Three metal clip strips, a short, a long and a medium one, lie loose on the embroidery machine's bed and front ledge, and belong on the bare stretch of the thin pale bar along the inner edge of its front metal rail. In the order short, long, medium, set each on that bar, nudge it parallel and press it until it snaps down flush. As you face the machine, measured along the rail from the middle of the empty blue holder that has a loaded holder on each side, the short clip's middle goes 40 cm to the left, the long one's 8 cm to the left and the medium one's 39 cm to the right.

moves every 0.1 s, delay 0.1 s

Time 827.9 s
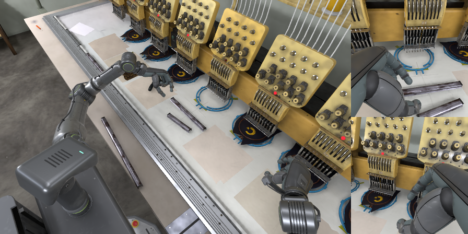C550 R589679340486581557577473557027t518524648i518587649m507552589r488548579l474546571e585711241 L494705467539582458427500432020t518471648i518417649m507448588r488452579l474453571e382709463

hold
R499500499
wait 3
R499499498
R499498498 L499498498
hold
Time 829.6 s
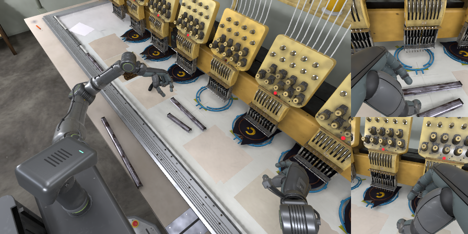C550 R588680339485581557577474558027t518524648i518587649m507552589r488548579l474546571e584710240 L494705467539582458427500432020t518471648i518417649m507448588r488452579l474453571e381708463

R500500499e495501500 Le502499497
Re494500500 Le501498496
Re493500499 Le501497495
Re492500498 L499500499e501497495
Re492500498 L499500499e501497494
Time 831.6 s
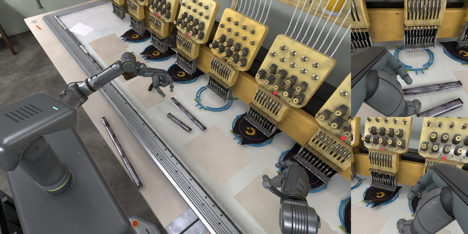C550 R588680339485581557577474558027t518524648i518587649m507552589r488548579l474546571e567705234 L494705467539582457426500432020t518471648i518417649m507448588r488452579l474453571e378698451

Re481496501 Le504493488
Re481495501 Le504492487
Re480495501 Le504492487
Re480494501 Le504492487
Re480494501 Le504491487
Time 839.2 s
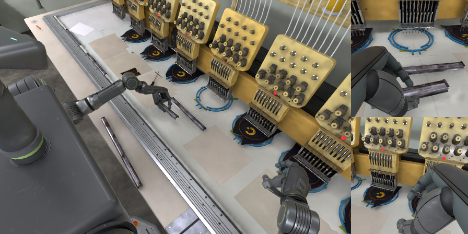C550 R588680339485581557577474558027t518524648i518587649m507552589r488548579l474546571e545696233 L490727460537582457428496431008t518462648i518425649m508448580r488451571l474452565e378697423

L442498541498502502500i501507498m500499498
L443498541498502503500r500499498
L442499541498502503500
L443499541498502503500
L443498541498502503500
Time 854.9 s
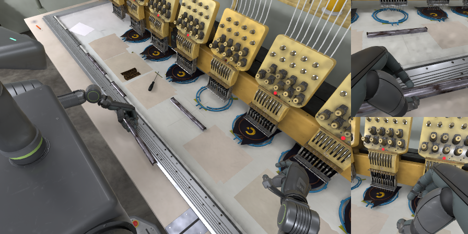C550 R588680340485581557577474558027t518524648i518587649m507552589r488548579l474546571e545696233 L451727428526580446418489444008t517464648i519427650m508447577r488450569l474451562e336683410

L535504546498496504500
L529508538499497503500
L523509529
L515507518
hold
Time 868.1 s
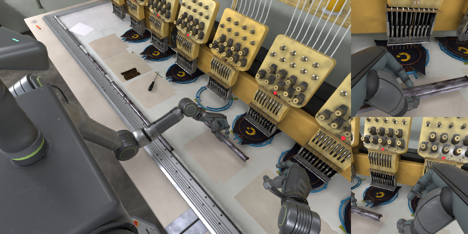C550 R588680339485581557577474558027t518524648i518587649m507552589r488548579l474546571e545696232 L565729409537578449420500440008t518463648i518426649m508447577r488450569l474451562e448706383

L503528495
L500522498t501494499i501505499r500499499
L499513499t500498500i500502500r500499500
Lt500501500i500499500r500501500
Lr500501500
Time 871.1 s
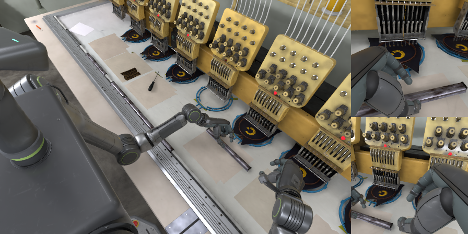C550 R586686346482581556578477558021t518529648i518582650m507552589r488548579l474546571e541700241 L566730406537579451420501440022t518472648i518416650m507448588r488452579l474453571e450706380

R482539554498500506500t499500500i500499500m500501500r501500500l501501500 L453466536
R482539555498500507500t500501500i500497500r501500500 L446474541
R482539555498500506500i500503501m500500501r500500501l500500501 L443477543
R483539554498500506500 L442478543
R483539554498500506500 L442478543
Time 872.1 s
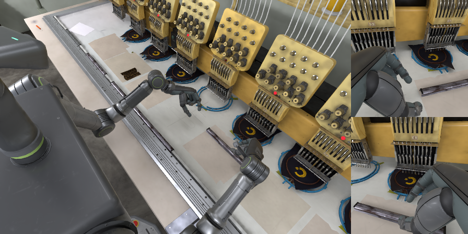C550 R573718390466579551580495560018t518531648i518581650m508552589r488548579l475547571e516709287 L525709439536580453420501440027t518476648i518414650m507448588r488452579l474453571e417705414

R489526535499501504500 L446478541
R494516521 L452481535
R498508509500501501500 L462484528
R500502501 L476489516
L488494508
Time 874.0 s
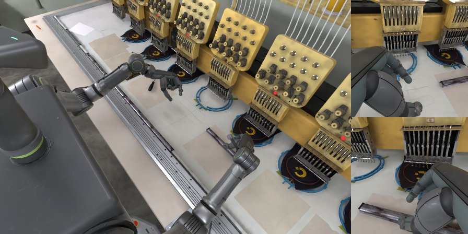C550 R570727402463578550580500560018t518531648i518581650m508552589r488548579l475547571e513706297 L504701455536580452420500440027t518476648i518413650m507448588r488452579l474453571e391691434

R501520498500501500500
R501528498
R501529498501502500500
R501524499
R500519498
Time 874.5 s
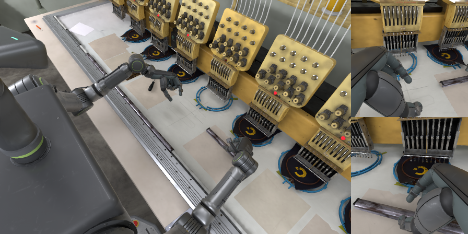C550 R571734402463578551581500559018t518531648i518581650m508552589r488548579l475547571e513706296 L504701455536580452420500440027t518476648i518414650m507448588r488452579l474453571e391691434

R500510499
hold
R500501499
Rt500501500i499497500
Rt500505500i500494500
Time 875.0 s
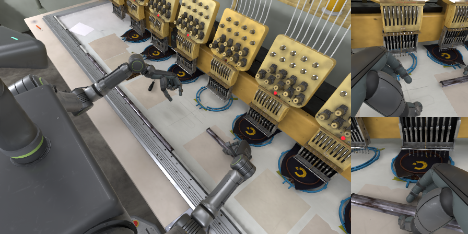C550 R571739402463578551581500558018t518531648i518581650m508552589r488548579l475547571e512707295 L504701455536580452420500440027t518476648i518414650m507448588r488452579l474453571e391691434

hold
Ri501493500
Rt499504500i500494500
Ri500494500
Rt500502499i500496498m500500499r500500499
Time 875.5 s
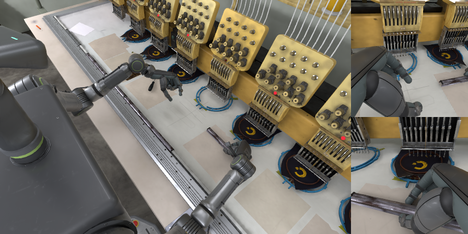C550 R571740402464578551581500558010t518535648i519574650m508552589r488548579l475547571e512707295 L504701455536580452420500440027t518476648i518413650m507448588r488452579l474453571e391691434

Rt500506498i501493497m500500497r500500497l500500497
Rm500500496r500500496l501500497
Rt500508498i501493498m500500496
Rm500500496r500500497l501501497
Rm500500496r500500497
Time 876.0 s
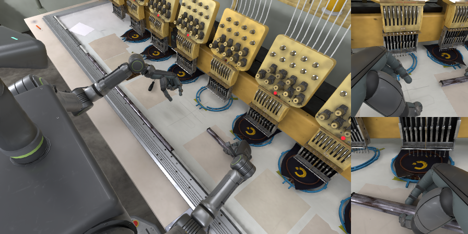C550 R571740402463578551581500558009t518535648i518572649m508552585r488548575l475547568e512707295 L504701455536580452420500440027t518476648i518414650m507448588r488452579l474453571e391691434

hold
Rm500500496r500500497l500501497
hold
Rm500500496r500501497l500501497
hold
R500492499
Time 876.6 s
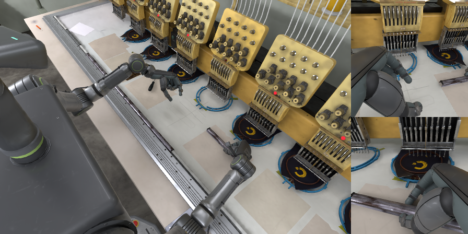C550 R571740402463578551581500558009t518535648i518572649m508552579r488548571l475548564e512707295 L504701455536580452420500440027t518476648i518413650m507448588r488452579l474453571e391691434

R500481499m500501499r499501498
R497469494t501506499i501494499r499502499
R491462485499499501500t501504499i501496499m500500501r500501500
R483467472498499502500t501505499m500499502r500500502l500499501
R476478459497499504500m500499503l501499502
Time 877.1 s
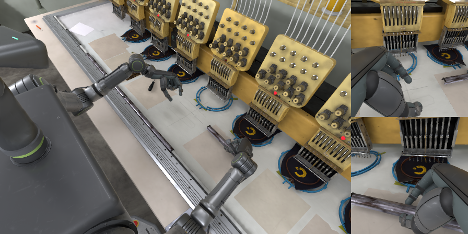C550 R569731400463578551581500558010t518535648i519572649m508553577r488550569l474549563e510708294 L504701455536580452420500440027t518476648i518414650m507448588r488452579l474453571e391691434

R470490450497499505500i500495499
R467496445497499506500t501506499i500494499
R466499443497498506500t501507498i501493498m500501500r500500499
R465500442496498506500i501492498m500501498l500501499
R465501442496498506500t501507499r500501498l500501498
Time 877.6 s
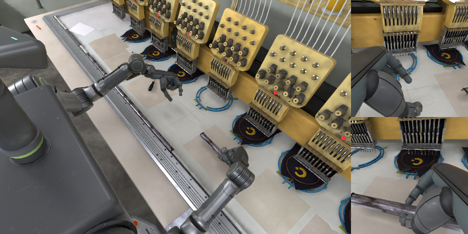C550 R559727382459577548581506558009t518536648i518573650m508552580r488549571l475548564e501713286 L504701455536580452420500440027t518476648i518413650m507448588r488452579l474453571e391691434

R465502442496498506500
R467505446496498505500m500500499r500501498
R471508451497498504500
R475511459
R480514466499499502500
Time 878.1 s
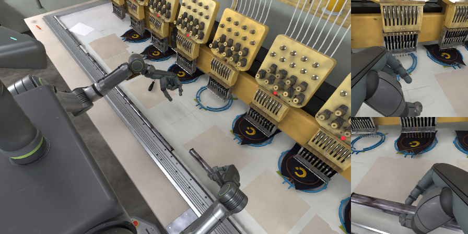C550 R545728361453577544579515559009t518536648i518572650m508553577r488550568l474549562e489718272 L504701455536580452420500440027t518476648i518414650m507448588r488452579l474453571e391691434

R485513475
R492509485
hold
hold
hold
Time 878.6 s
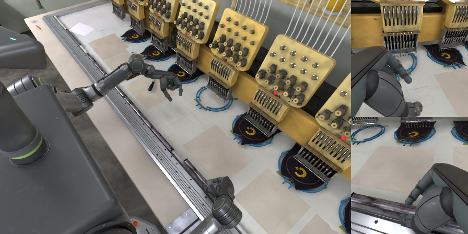C550 R539732351452577543579516559009t518536648i518572650m508553577r488550568l474549562e482719264 L504701455536580452420500440027t518476648i518413650m507448588r488452579l474453571e391691434

hold
R499503499
R499507499499500500500
R499508499
R500507499
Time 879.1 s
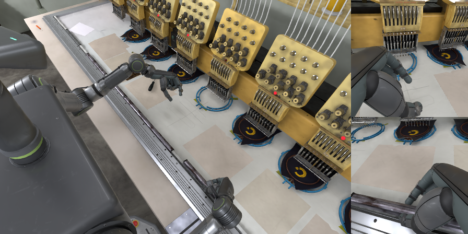C550 R539734351452577542579517560009t518536648i518572650m508553577r488550568l474549562e482719264 L504701455536580452420500440027t518476648i518413650m507448588r488452579l474453571e391691434

R498504497
R496502495
R494501494
R493501494t500506498i501494498
Rt499502500i500498500
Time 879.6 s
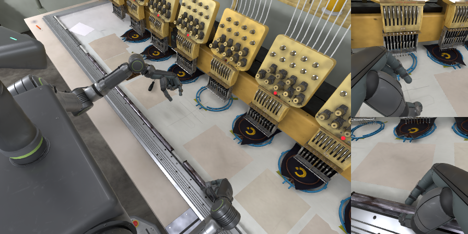C550 R538736350452577542579517559009t519536648i518572650m508553577r488550568l474549562e480719264 L504701455536580452420500440027t518476648i518413650m507448588r488452579l474453571e391691434

Rt500499500i500501500
hold
Rt500498500i500500499
Rt500498500
Rt499495500i499503500
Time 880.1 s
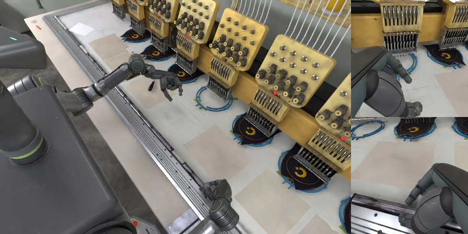C550 R537736350452577542579517559011t519535648i518575650m508553577r488550568l474549562e478719264 L504701455536580452420500440027t518476648i518413650m507448588r488452579l474453571e391691434

Rt499492500i499508500m500500502r500499502l500499502
Rt499492500m500498505r500497504l501497503
Rt499496500i500504500m500498505r500497505l501498507
Rt500501500m499498505r500497504
Rt500504500i500499500m499499504r500500502
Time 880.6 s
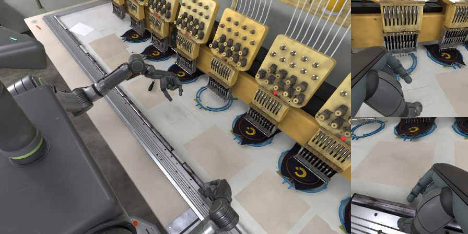C550 R537736350452577542579517559022t518527648i518582650m508551582r488547573l475546567e478719263 L504701455536580452420500440027t518476648i518414650m507448588r488452579l474453571e391691434

Rr500500502l500500502
Rm500500503r500500502l500500502
R501498499m500501502r500500503
R501492500501498498500m500501502
R502486501501495495500m500501502
R502482503501491492500m500501502r500501502
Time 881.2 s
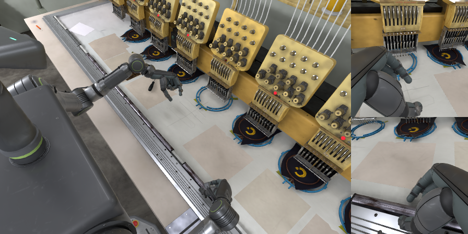C550 R537735350452577542578517560018t518531648i518582650m508550586r489547577l474546571e479719264 L504701455536580452420500440027t518476648i518414650m507448588r488452579l474453571e391691434

R502483505501489489500
R502487507501487487500m500501501
R503492508502486486500
R503496509502486486500
R503498509502486487500
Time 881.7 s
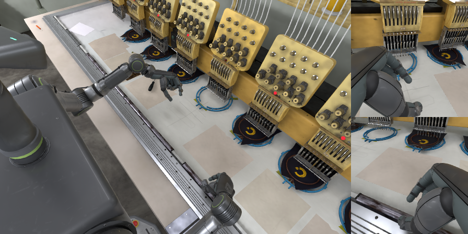C550 R538730352458583536570505571018t518531648i518582650m508551588r489548579l475546571e482719267 L504701455536580452420500440027t518476648i518413650m507448588r488452579l474453571e391691434

R502498508502488489500
R501498505501491491500
R500499502501494494500
R500499500
hold
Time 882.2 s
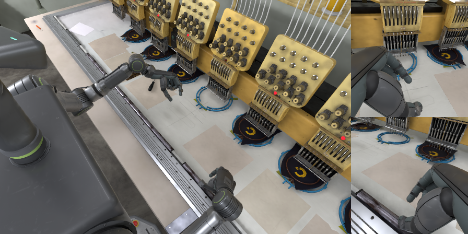C550 R540730355466589531558494581018t518531648i518582650m508551588r489548579l475546571e483719270 L504701455536580452420500440027t518476648i518413650m507448588r488452579l474453571e391691434

R500499499500500500500
hold
hold
R500506499
R500512499
R500517499
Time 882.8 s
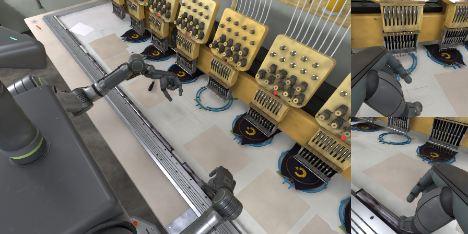C550 R540730356466589531557493582018t518531648i518582650m508552588r489548579l475546571e483719270 L504701455536580452420500440027t518476648i518413650m507448588r488452579l474453571e391691434

R500517499
R500517499
R500520499
Rt497499500
R498518501t495498500
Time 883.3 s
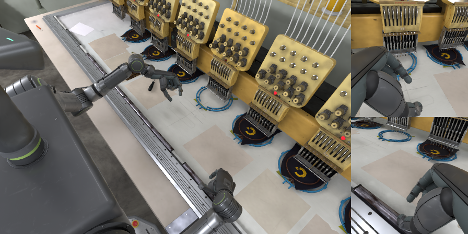C550 R540734355466589531557494582017t521532648i518582650m508552588r489548579l475546571e483719269 L504701455536580452420501440027t518476648i518414650m507448588r488452579l474453571e391691434

R497517501501501500500t493498501
Rt491498501
L501499500
Rt489498502
R497509501t488494502i500502499
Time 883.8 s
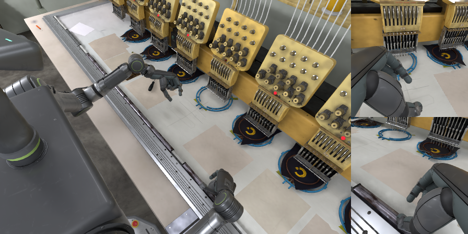C550 R541734355465589530557495582017t523532647i518582650m508552588r489548579l475546571e485719268 L504701455536580452420500440027t518476648i518413650m507448588r488452579l474453571e391691434

R497497501t488493502
R499482497502502499500t487490501i500504499
R503465489502504500500t488486500i500506500
R510453474503506502500t492491500i500503501 L499497498
R517453460504509504500t505497500i500504501
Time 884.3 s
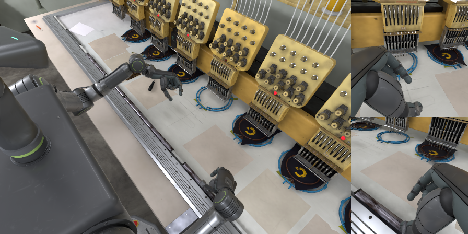C550 R541726353466588532560494580032t509520648i518587649m508552588r489548579l475546571e487719267 L504701456536580452420500440027t518476648i518413650m507448588r488452579l474453571e391691434

R522459450504512506500t508503500i500501500
R525464445504513508500t508500500i500504500
R526466444503513508500t504501500i500501500 L500500499
R526468445503513508500t501497500i500504500
R523470449503512508500t501499500i500501500
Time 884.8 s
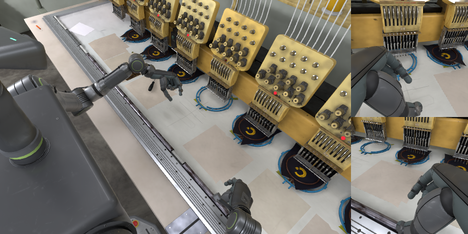C550 R551711333464583542573497568033t518521648i518591650m508552588r489548579l475546571e506715237 L504701455536580452420500440027t518476648i518414650m507448588r488452579l474453571e391691434

R519475457503510507500t500495500i500505500
R514481468502508505500t500493500i500507500
R508489481t500492500i500507500
hold
hold
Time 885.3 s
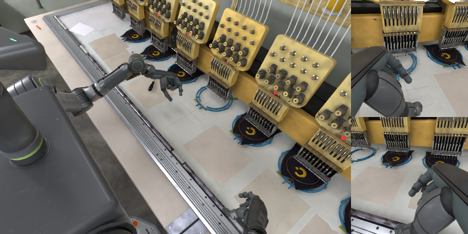C550 R556704321464580548580500560044t518513648i518598649m508552588r489548579l475546571e517706217 L504701455536580452420500440027t518476648i518413650m507448588r488452579l474453571e391691434

hold
hold
hold
hold
hold
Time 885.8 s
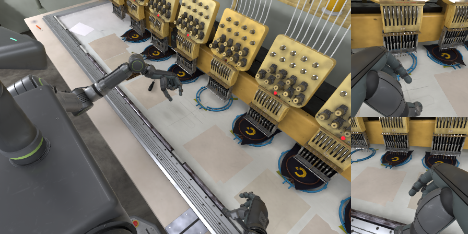C550 R556703321464580548580500560046t518512648i518599649m508552588r489548579l475546571e517706216 L504701455536580452420500440027t518476648i518413650m507448588r488452579l474453571e391691434

hold
hold
hold
hold
hold
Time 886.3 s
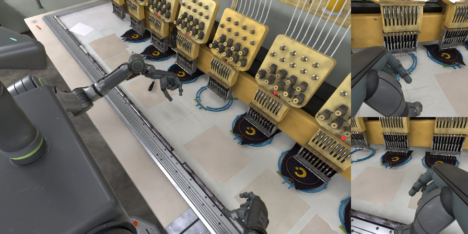C550 R556704321464580548580500560046t518512648i518599649m508552588r489548579l475546571e517706216 L504701455536580452420500440027t518476648i518413650m507448588r488452579l474453571e391691434

done
